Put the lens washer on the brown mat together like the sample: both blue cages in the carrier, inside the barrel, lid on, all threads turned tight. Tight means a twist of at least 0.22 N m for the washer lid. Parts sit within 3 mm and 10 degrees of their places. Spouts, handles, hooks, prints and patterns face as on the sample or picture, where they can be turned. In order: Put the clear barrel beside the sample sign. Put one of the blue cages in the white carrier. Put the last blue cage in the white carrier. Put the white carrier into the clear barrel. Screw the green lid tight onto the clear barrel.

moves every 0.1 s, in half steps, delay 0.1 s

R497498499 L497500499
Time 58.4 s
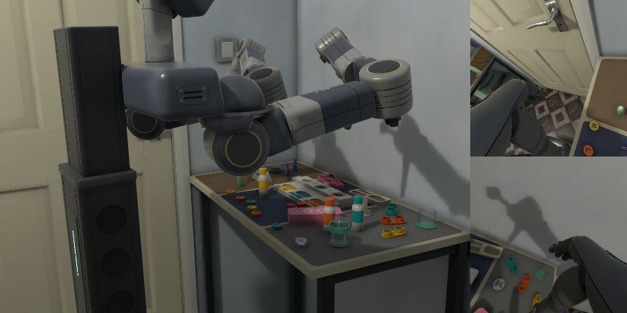C513 R584552567501600509597497522096t515488623i521606624m504606625r487607622l472604602e567521481 L488558629508600504594493467096t515512623i521394624m504394625r487393622l472396602e515526542

Lm500502500
Li498500500m500519499r500511501l500502501
Li496500500m500544485r500542494l502524507
Li495500500m502556462r502564467l506554496
Lm502542456r503552448l507562468
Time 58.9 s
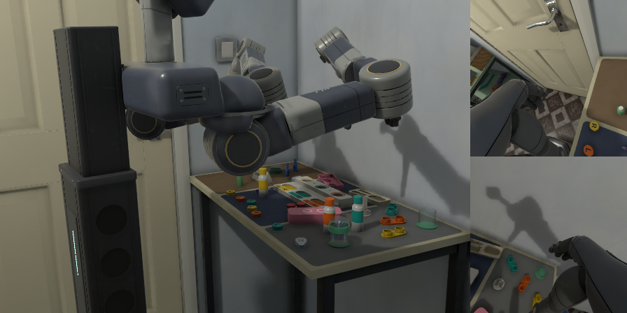C513 R584552567501600509597498522096t515488623i521606624m504606625r487607622l472604602e567521481 L488558629508600504594494467087t515512623i518395624m504426618r487421620l473410608e515526542

Li498500500m502519468r502525456l504539454
Ll502512462
Lm500501493
Lm500500495r500500495l501500494
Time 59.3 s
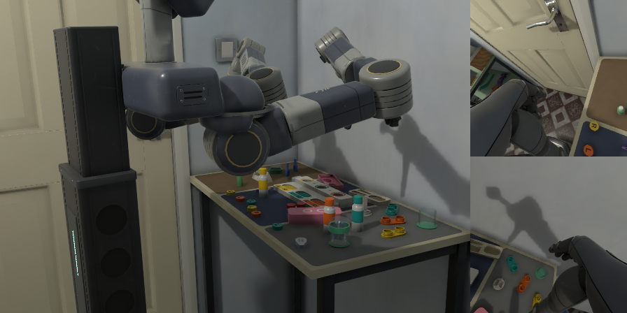C513 R584552567501600509597498522096t515488623i521606624m504606625r487607622l472604602e567521481 L488558629508600504594494467072t515512623i516395624m506457579r490461571l478461563e515526542

R497494499 L497494499r500500498l500500498
R497482499e501484502 L497482499r500500498e501484502
R497466499e501468502 L497466499r500500498e501466502
R497454499e501458502 L497454499e501456502
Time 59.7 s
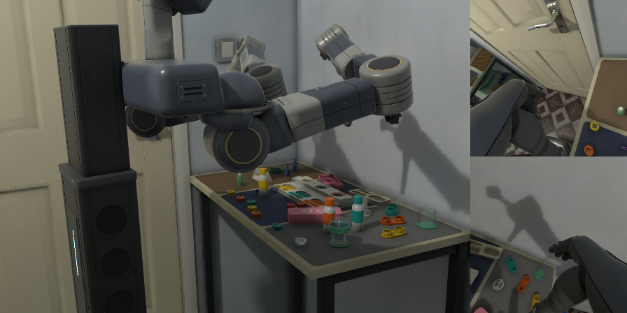C513 R584549567501600509597498522096t515488623i521606624m504606625r487607622l472604602e567519481 L488555629508600504594494467072t515512623i516395624m506456574r490461568l478461560e515524542

R497446499e499454503 L497446499e499454503
R497448499e499456503 L497450499r500499499e500456504
R497456499e501460502 L497456499e501460502
R500460500e501460502 L499458498e501460502
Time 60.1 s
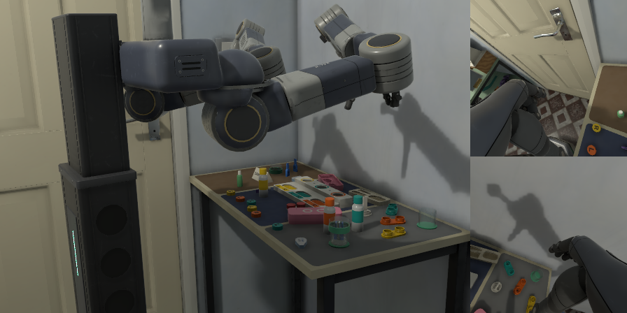C513 R583538567501600509597497522096t515488623i521606624m504606625r487607622l472604602e567509481 L488544629508600504594494467072t515512623i516395624m506456574r490460566l478461560e514514542

R499458498e500458500 L499458498e501458502
R497460499e500460500 L497462499e501460502
R497470499e503468501 L497472499e503466501
Re503486501 L497486499
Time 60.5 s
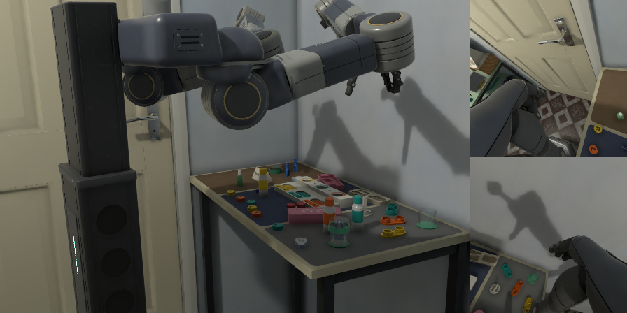C513 R584529567501600509597498522096t515488623i521606624m504606625r487607622l472604602e567499481 L488535629508600504594494467072t515512623i516395624m506456574r490460566l478461560e514504542

hold
hold
hold
hold
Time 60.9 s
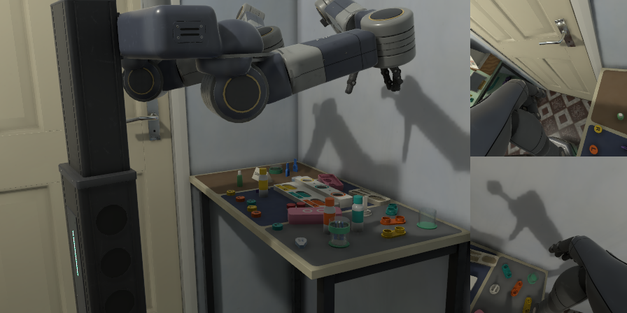C513 R584529567500600508597498522096t515488623i521606624m504606625r487607622l472604602e567497481 L488535629508600504594494467072t515512623i516395624m506456574r490460566l478461560e515502542

hold
Le506520508
Le510538513
Le510540518
R497498499
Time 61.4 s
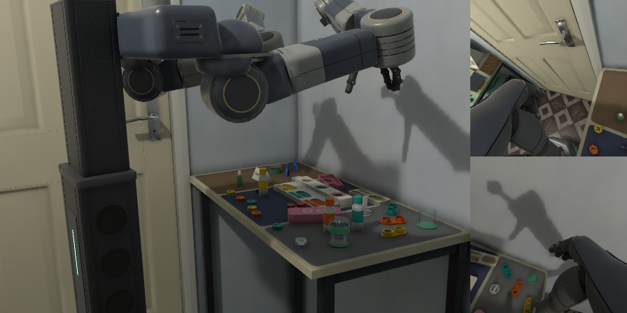C513 R584529567501600509597498522096t515488623i521606624m504606625r487607622l472604602e567497481 L488534629508600504594494467072t515512623i516395624m506456574r490460566l478461560e516506543

hold
hold
hold
hold
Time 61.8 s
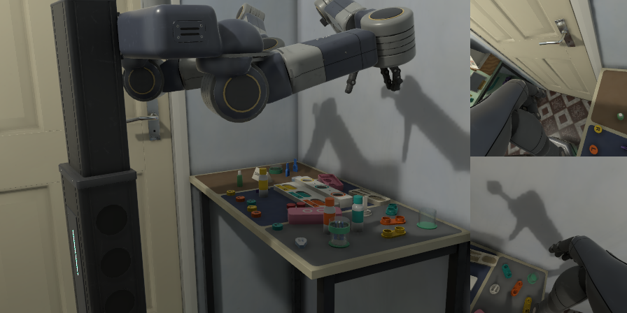C513 R584529567501600509597498522096t515488623i521606624m504606625r487607622l472604602e567497481 L488535629508600504594494467072t515512623i516395624m506456574r490460566l478461560e516509545

hold
B500502496
B500505486
B501509474
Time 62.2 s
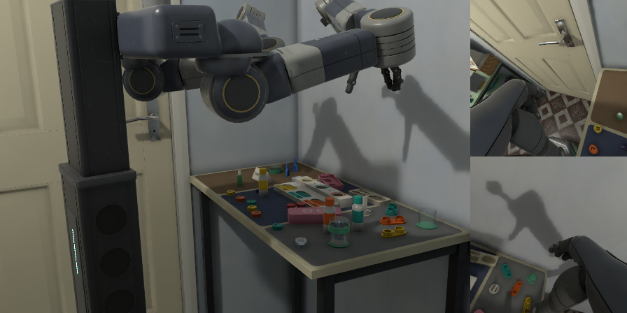C513 R584529566501600509598498521096t515488623i521606624m504606625r487607622l472604602e567497481 L489534629508600504594494467072t515512623i516395624m506456574r490460566l478461560e516509545

B501514462
B501518452
B501522443
L496500502 B502524435
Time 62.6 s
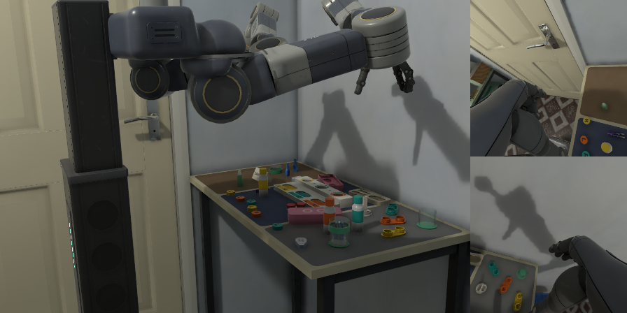C513 R588529555502600508600498509096t515488623i521606624m504606625r487607622l472604602e561497473 L502534630509600503589494455072t515512623i516395624m506456574r490460566l478461560e518509542

B503526430
B503527427
B503527426
B502527426
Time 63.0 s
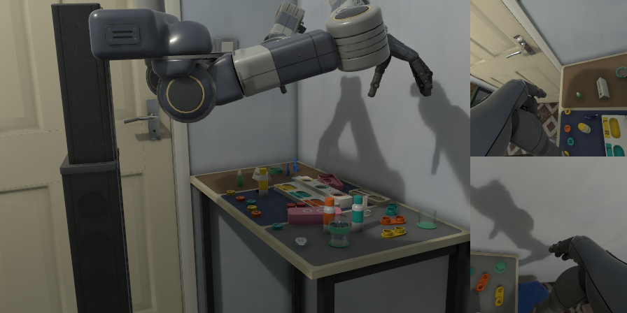C513 R592529535503600508599498487096t515488623i521606624m504606625r487607622l472604602e548497461 L524535627509600501577494436072t515512623i516395624m506456574r490460566l478461560e521509538

B502526429
B502524435
B502521442
B502518450
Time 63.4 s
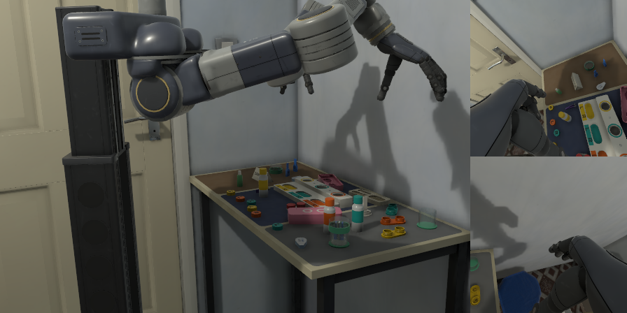C513 R591528515505600507594498466096t515488623i521606624m504606625r487607622l472604602e532497452 L544535619509600499562494422072t515512623i516395624m506456574r490460566l478461560e522509533

B501515460
B500510472
B500506485
hold
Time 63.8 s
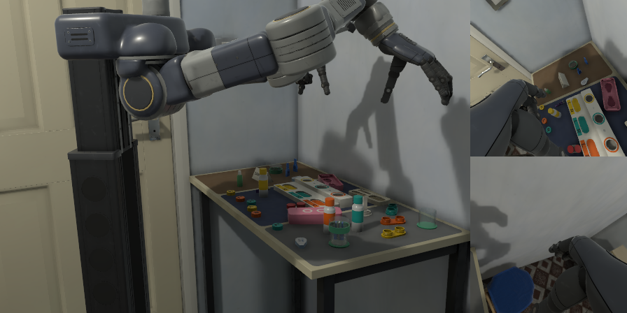C513 R590529505506600506590498456096t515488623i521606624m504606625r487607622l472604602e522497448 L555535614509600498553494415072t515512623i516395624m506456574r490460566l478461560e523509530

hold
hold
hold
hold
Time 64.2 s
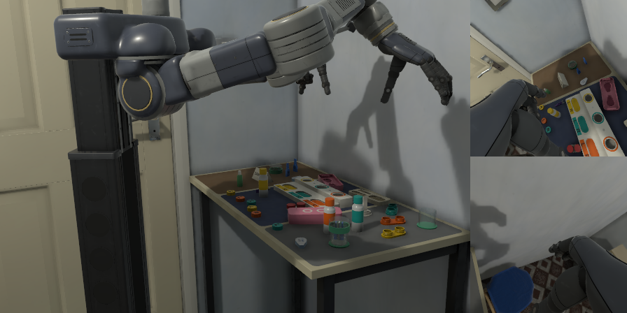C513 R590529505506600506590498456096t515488623i521606624m504606625r487607622l472604602e522497448 L555535613509600498553494415072t515512623i516395624m506456574r490460566l478461560e523509530

hold
L509510492501506497500t500494502i499506502
L523522477503512497500t500488501i499511501
L538536462506518493500i500512501
L551548452508524492500t500489500i500511500
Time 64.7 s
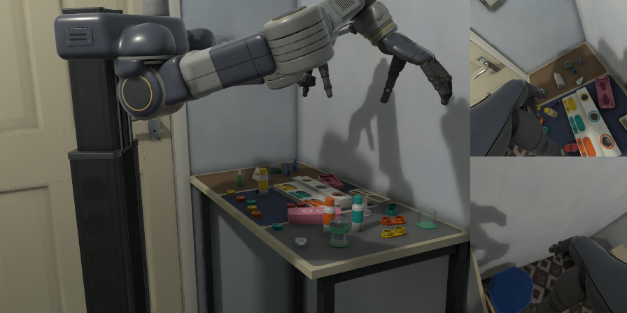C513 R589528505506600506590498456096t515488623i521606624m504606625r487607622l472604602e522497448 L557537611510599499549494413064t515507625i515400626m506456574r490460566l478461560e521511528

L558554447507528491500t500493500i500501500
L561558444506530489500t500488501i500512501m500500499r500500499l501500499
L561558444505530487500t500497500i500503500m501500500r500500501l501500500
L561558444505530487500t500498500r500500501
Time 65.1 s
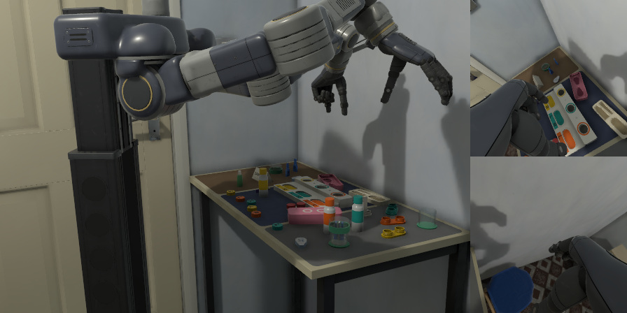C513 R590529505506600506590498456096t515488623i521606624m504606625r487607622l472604602e522497448 L571549599517599501529496404046t515494625i515410626m506456574r490460566l479461560e513520522

L563558443503532488500t500495500i500504500r501500500
L563558443503530488500t501477497i502521498m500500497r500500497l500500498
L561558445503530488500t500496500i500506500m499500500r500500499l500500499
L561558445501530487500t500507500i500494500r500500501l500500501e488544503
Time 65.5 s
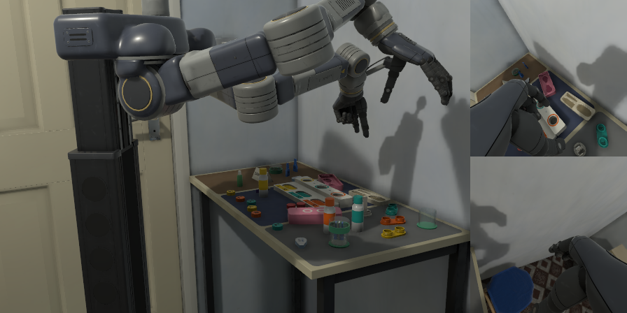C513 R589528505506600506590498456096t515488623i521606624m504606625r487607622l472604602e522497448 L585562586526597500506498400032t515486625i515420626m507456574r490460566l479461559e507529519

L561558445501530487500l500500501
L561558445501530487500m500500501r500500501
L561558445501530487500
L562558447499530487500
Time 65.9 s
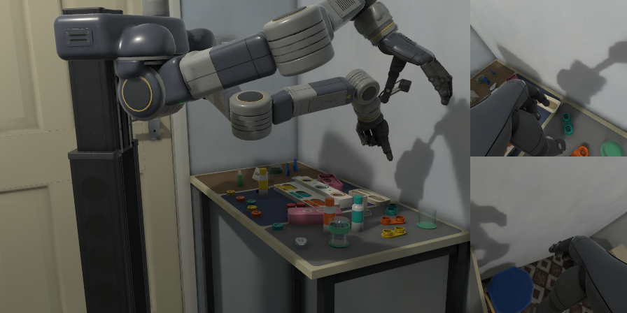C513 R589528505506600506590498456096t515488623i521606624m504606625r487607622l472604602e522497448 L600576573534594494483500402041t515492625i515415626m506456574r490460566l479461560e505538520

L563560449496530486500
L559560451496528486500
L548568460498522490500
L534572472499518492500
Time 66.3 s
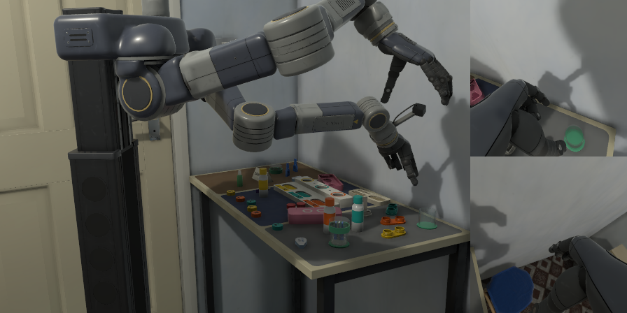C513 R590528505506600506590498456096t515488623i521606624m504606625r487607622l472604602e522497448 L614589561540590484461501408042t515493625i515415626m506457574r490460566l479461560e506545524

L519560488
L506540498
L501518502499502498500
hold
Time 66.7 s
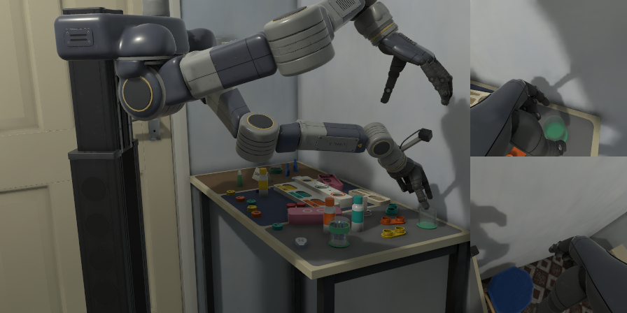C513 R590529505506600506590498456096t515488623i521606624m504606625r487607622l472604602e522497448 L620603557542589480454502411042t515493625i515415626m506457574r490460566l479461560e508551528

hold
L498498501
L498500501t500497500i500502500
L498506501t500496500i500503500
L498514501
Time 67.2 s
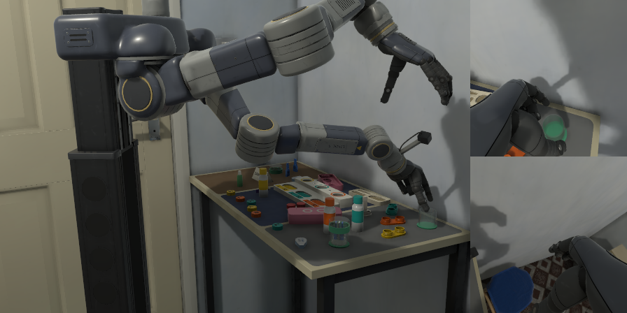C513 R589528505506600506590498456096t515488623i521606624m504606625r487607622l472604602e522497448 L620603556542588480453502412042t515492625i515415626m506457574r490460566l479461560e508551528

L499522503t500497500i500503500
L499526503500498500500t500497500i500504500
L498522501
L498518501t500497500i500505500
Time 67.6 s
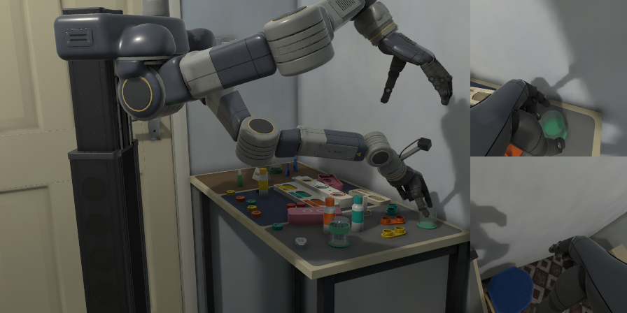C513 R589528505506600506590498456096t515488623i521606624m504606625r487607622l472604602e522497448 L620608557542588480454502411035t515488625i515419626m506457574r490460566l479461560e508554530

Lt500497500i500505500
L496502502t500496500i500506500
Lt500496500i500506500
L498498501t500496500i500507500
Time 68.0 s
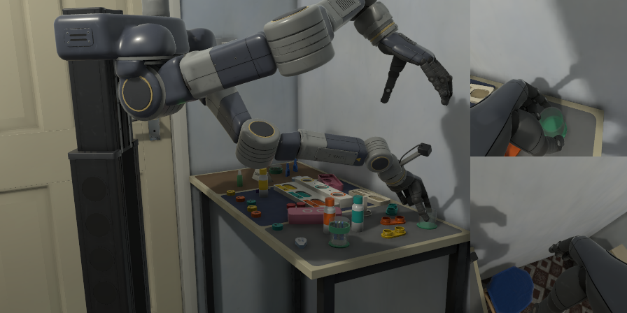C513 R589528505506600506590498456096t515488623i521606624m504606625r487607622l472604602e522497448 L620611557543588480454502411029t515485625i515425626m506457574r490460566l479461560e508555530

Lt500495500i500507500
Lt500497499i500504499
L496496502t500492499i500508498m500500498r500500498l500500499
Lt501487498i501512497m500500497r500500497l501500497
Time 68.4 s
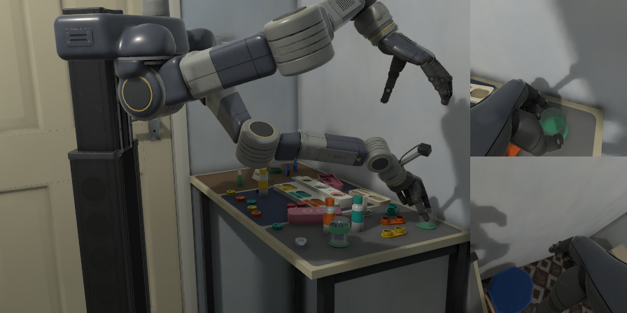C513 R589528505506600506590498456096t515488623i521606624m504606625r487607622l472604602e522497448 L620611557542588480454502411025t515483625i515429626m506457574r490460566l479461560e508555530

Lt501486498i501513497m500500497
Lt501485497i502514496m500500497r500500497
Lm500500497r500500497l501500497
Li502514497m500500497
L499496503m500500497r500500497
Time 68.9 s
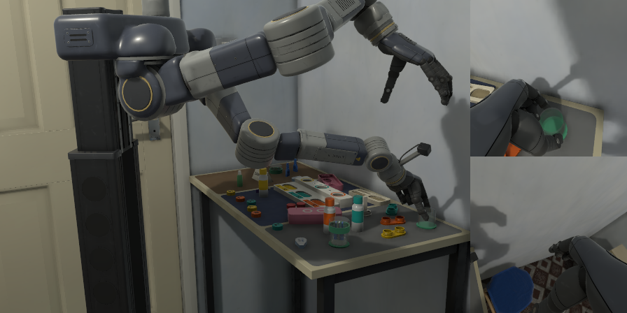C513 R589528505506600506590498456096t515488623i521606624m504606625r487607622l472604602e522497448 L620610557542588480454502411024t515482624i515430625m506456570r490460562l479461556e508555530

L499490503m500500497r500500497l500500498
L498478501
L496460502m500500497r500499498l500499498
L488446512500498500500
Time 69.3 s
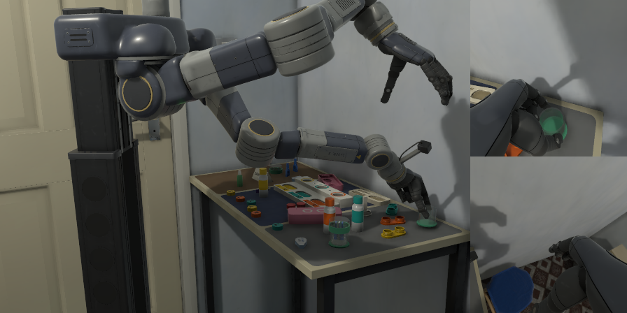C513 R590529505506600506590498456096t515488623i521606624m504606625r487607622l472604602e522497448 L620608557543588480454502411024t515481624i515429626m506456566r491460559l479461553e508554530

L473438529500492500500
L455450552500484500500m500499498r499499499l500499499
L440476569502478499500
L434494579500476500500
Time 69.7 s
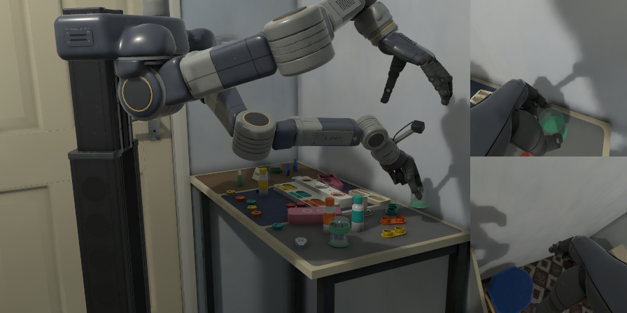C513 R589529505506600506590498456096t515488623i521606624m504606625r487607622l472604602e522497448 L614597563544588483460502408024t515481624i515430626m506456564r491459558l479460552e505549525

L432500581500476500500r500499499l500499499
L432500581500476500500
L432500579500476500500
L432500579500474500500r500498499
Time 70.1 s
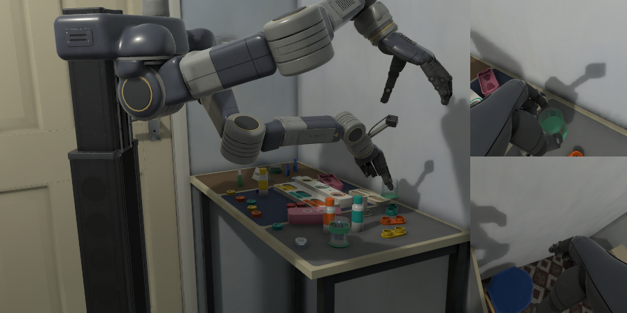C513 R589528505506600506590498456096t515488623i521606624m504606625r487607622l472604602e522497448 L600596581546588491478502403024t515481624i515430626m506455563r490458556l478458551e499551523

L432500581501474502500
L431498582501476502500
L430498580500476500500
L431500577500476500500
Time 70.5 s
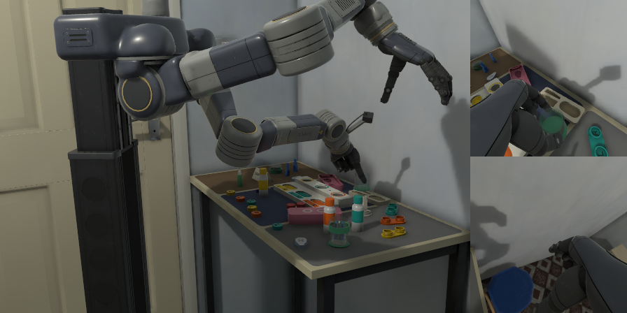C513 R589528505506600506590498456096t515488623i521606624m504606625r487607622l472604602e522497448 L585596599547588500496502400024t515481624i515430626m506455563r490457556l478458551e497552523

L430500576500474500500
L428498576500474500500e509512511
L426498575500476500500
L425500574501476502500
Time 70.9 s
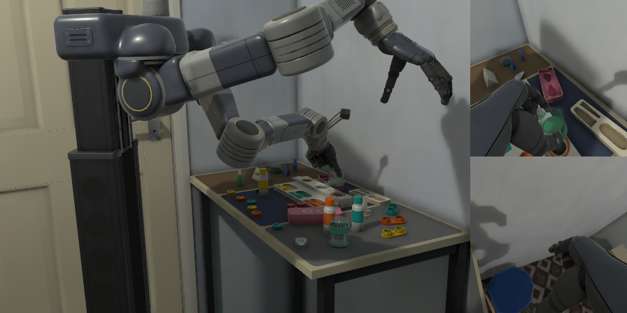C513 R589528505506600506590498456096t515488623i521606624m504606625r487607622l472604602e522497448 L569596616546588509516502401024t515481624i515430626m506455563r490457556l478458551e499554525

L425500574501474502500
L425500574500474500500
L424500572500476500500
L423498570500476500500
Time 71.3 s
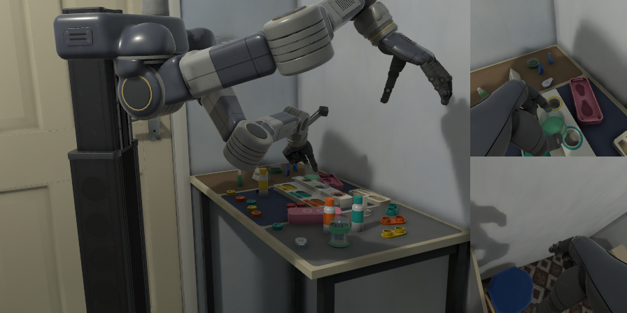C513 R589528505506600506590498456096t515488623i521606624m504606625r487607622l472604602e522497448 L553596633543588518534502406024t515481624i515430626m506455563r490457556l478458551e503556529

L421498569500474500500
L421498569500474500500
L420500567500476500500
L419500565500476500500
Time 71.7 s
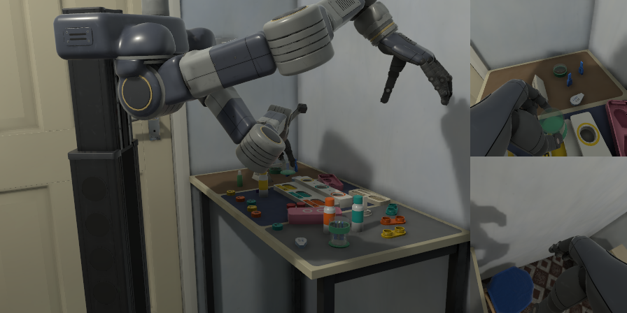C513 R589528505506600506590498456096t515488623i521606624m504606625r487607622l472604602e522497448 L536596649539588526552502414024t515481624i515430626m506455563r490457556l478458551e511560536

L417498566501476502500
L417498566501476502500
L418500563502474499500
L418500563502474499500e532518575
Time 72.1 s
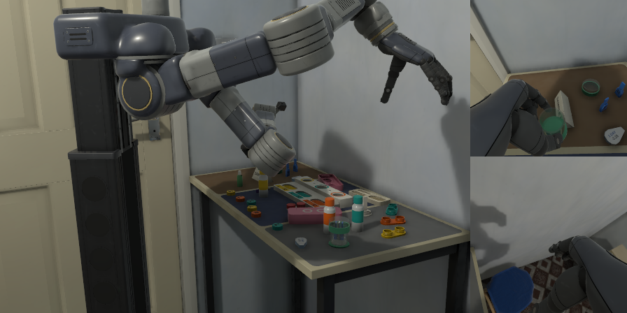C513 R589528505506600506590498456096t515488623i521606624m504606625r487607622l472604602e522497448 L517596664533589532566502425024t515481624i515430626m506455563r490457556l478458551e519566550

L418498563500476500500e531516582
L418498563500476500500e524516587
L418500563502476499500e519510590
L429508557502478499500e509510577
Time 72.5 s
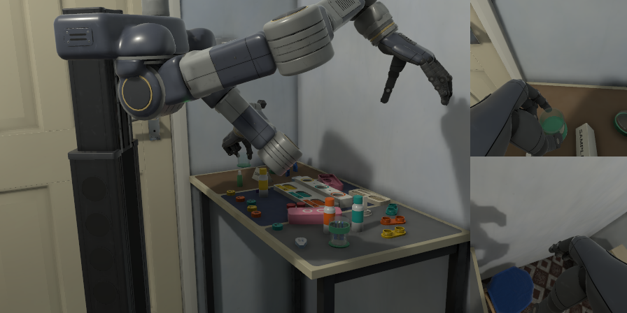C513 R590529505506600506590498456096t515488623i521606624m504606625r487607622l472604602e522497448 L499596678527588538579502439024t515481624i515430626m506455563r490457556l478458551e525570568

L445522543500482500500e499510555
L465538524500490500500e493510525
L482548510503496501500
L494546501
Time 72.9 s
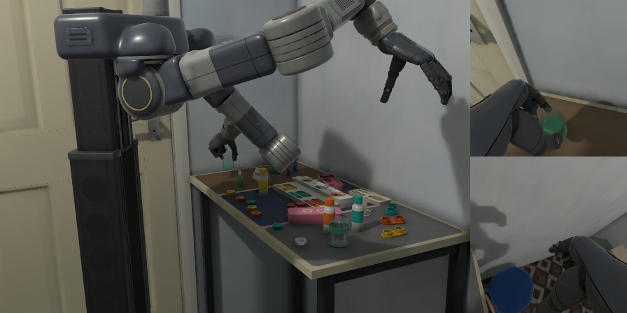C513 R589528505506600506590497456096t515488623i521606624m504606625r487607622l472604602e522497448 L487601688522589541586502450024t515481624i515430626m506455563r490457556l478458551e525572581

L499534498
L499522498
L497514499
L497508499
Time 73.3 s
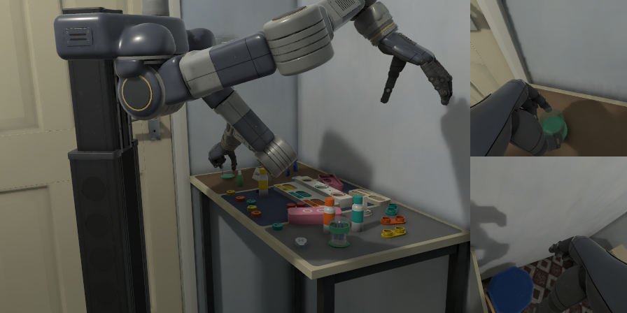C513 R590528505506600506590498456096t515488623i521606624m504606625r487607622l472604602e522497448 L487610688521588542587503450024t515481624i515430626m506455563r490457556l478458551e523575579

hold
hold
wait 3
L497498497
hold
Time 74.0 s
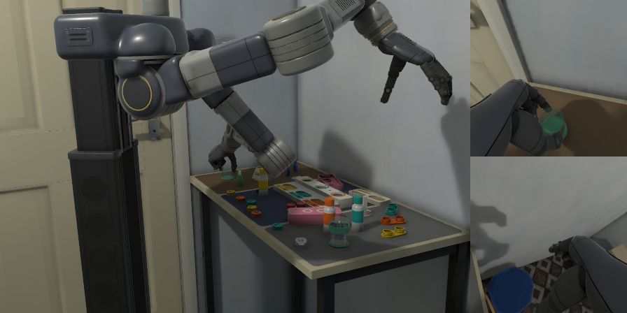C513 R590528505506600506590498456096t515488623i521606624m504606625r487607622l472604602e522497448 L487611688521588542587503450024t515481624i515430626m506455563r490457556l478458551e522575579

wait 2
Lt501493499i501507498
Lt501500500i500501500
Lt500502500i500498500
L499496498t500503500i500497500
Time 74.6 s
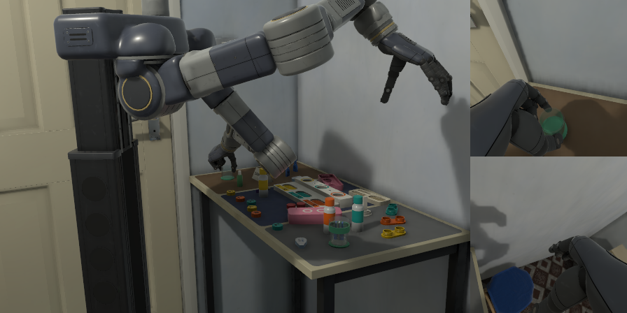C513 R590528505506600506590498456096t515488623i521606624m504606625r487607622l472604602e522497448 L486611688521588542587503450025t515482624i515429625m506455563r490457556l478458551e522575579

L499494498t499503500i500496500
L498488501t500507500i500491500m500501503r500501502l500501501
L497468499t500505500m500500506r500504504l500502505
L502450499t500502500m500500506r500501505l500501504
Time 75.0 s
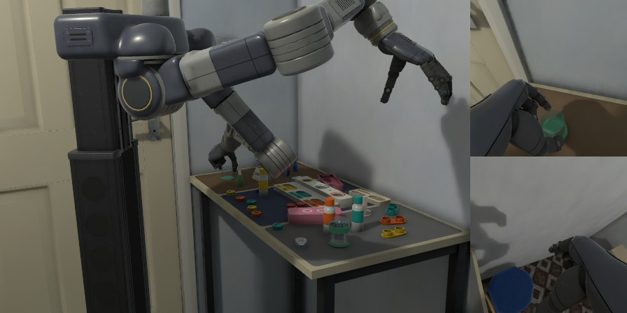C513 R590528505506600506590498456096t515488623i521606624m504606625r487607622l472604602e522497448 L487609688521588542587503450031t515486624i515424626m506456563r490457556l478458551e522575579

L525440507497504499500m500500506r500501503l501502504e527476517
L549440514496510502500m500500505r500499505l501501504e534470518
L576460520497514503500m500501505l501501504e528474510
L595486524497518503500l500500503e520478502
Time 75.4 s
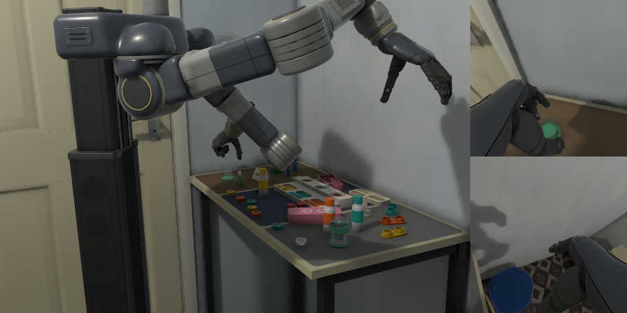C513 R589528505506600506590497456096t515488623i521606624m504606625r487607622l472604602e522497448 L492597689523589540585502447036t515488624i515418626m506456571r490459561l479461556e528570582

L601498527496520502500r500500502
L601500527496518502500l500500501
L600500525497518503500
L602498524497520503500r500501501
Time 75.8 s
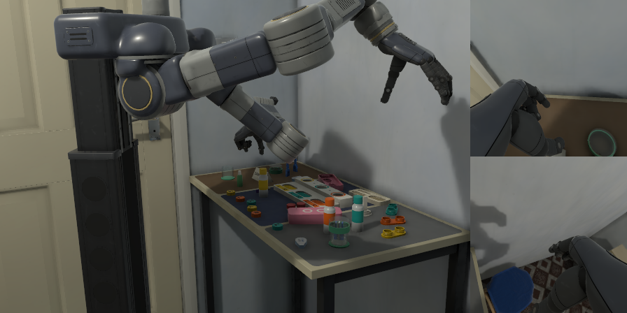C513 R590528505506600506590498456096t515488623i521606624m504606625r487607622l472604602e522497448 L515596695525591534577502436036t515488624i515418626m506457574r490459565l479461559e532566584

L602498526496520502500
L600498525498518501500
L595502523499518503500
L585510520499516503500
